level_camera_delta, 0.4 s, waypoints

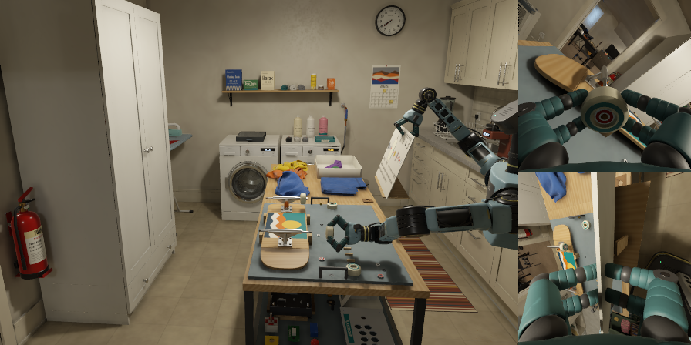R 678 328 1814, -43 90 8, 89 44 -16, 0, tips 19 -7 107, 19 5 107, -19 6 107, -19 -7 108. L 255 631 1395, -99 0 10, 7 -73 68, 35, tips 19 26 111, 19 -26 111, -19 -25 111, -19 25 111. Base. Camera 738, 0 26 96, 100 1 0

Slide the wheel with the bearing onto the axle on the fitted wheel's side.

R500499500500500500500t500510490i500487490m500487490r500516482 L461500503499500499485t500492497i500514493m500513494r500487494 B500500500
